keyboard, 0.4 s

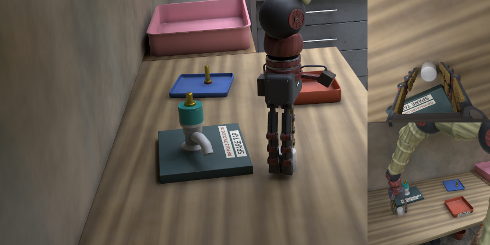R 150 532 1042, -1 100 -1, -37 -1 -93, 63. Camera 559, -4 39 92, 100 9 0

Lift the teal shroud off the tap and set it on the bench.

> r15 s1 e4 z4
